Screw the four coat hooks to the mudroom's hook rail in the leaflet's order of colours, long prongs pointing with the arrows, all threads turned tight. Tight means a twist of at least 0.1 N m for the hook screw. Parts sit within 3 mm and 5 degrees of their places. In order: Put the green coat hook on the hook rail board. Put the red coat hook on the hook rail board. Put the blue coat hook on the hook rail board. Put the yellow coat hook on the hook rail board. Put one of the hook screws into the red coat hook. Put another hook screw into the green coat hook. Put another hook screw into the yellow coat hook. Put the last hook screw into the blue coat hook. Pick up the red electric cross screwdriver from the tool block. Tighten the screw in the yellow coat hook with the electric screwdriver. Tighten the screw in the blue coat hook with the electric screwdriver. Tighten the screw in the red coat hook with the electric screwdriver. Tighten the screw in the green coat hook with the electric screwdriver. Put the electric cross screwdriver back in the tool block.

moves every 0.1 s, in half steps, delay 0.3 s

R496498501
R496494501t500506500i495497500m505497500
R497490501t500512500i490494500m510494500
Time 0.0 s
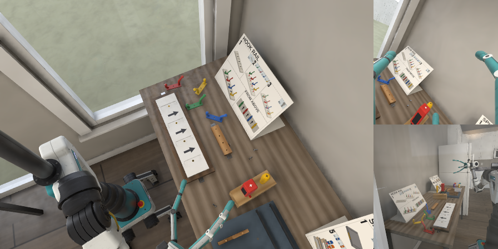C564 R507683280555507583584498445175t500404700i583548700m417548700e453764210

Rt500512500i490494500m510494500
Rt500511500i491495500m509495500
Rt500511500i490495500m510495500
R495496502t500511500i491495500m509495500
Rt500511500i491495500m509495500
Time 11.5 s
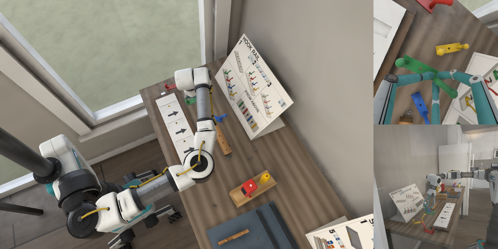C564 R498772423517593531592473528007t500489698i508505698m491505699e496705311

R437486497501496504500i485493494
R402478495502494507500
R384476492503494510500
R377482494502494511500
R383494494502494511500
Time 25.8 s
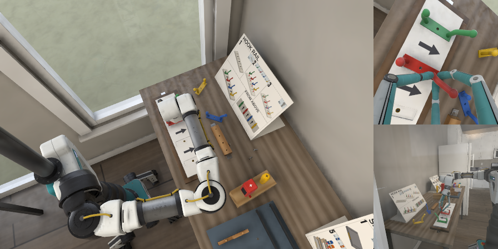C564 R475777395506593535593482531007t500489698i508505698m492504699e504710288

R497512501
R498508499
hold
R496502501
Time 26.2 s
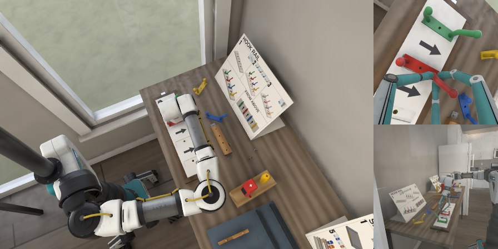C564 R475779396506593535592481534007t500489698i508505698m492504699e503711288

R492500499
R492502499497498503500
R494502498496498505500
R498502499497500508500
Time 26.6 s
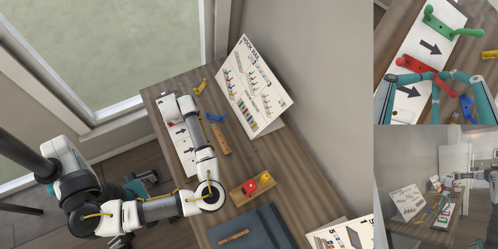C564 R475780396506593535592481534007t500489698i508505698m492504699e503712288

R498502499497500508500t500510497i485492494m517491493
R501502498496500505500
R501500496493500502500
R498500499489500496500
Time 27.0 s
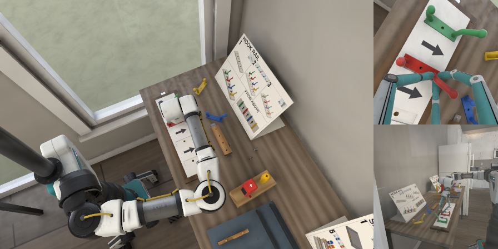C564 R474781396503594534592484535007t500490698i508505698m492505699e503713288

R497500503485500495500
R496500511482500491500
R497502514482500491500
R498502512487500493500
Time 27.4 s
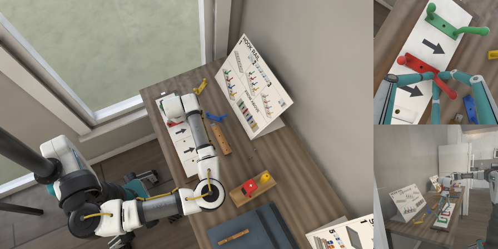C564 R475781395503596529592487536007t500490698i508505698m492505699e503713289

hold
hold
hold
Rt500505498i492496497m508495496
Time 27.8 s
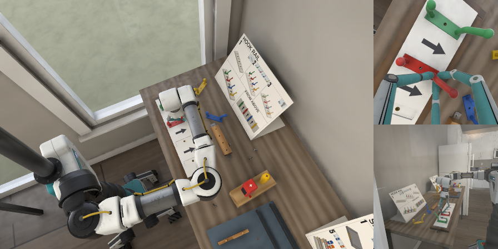C564 R474782396506598520592486537007t500489698i508505698m492505699e501710298

Rt500501500i499500500m500500501
Rt500499500i501501500m499501500
Rt500499500i501501500m499501500
Rt500498500i502501500m499501500
Rt500498500i502501500m498501500
Rt500491500i508505500m491505500
Rt500489500i509505500m491505500
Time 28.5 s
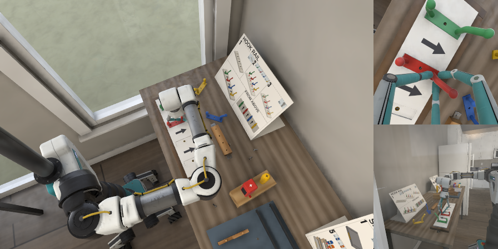C564 R475782396507598520592486537012t500487699i510506699m490506699e501709298

Rt500494500m493504500
Ri503502501
R492484497t500501501
R485462495
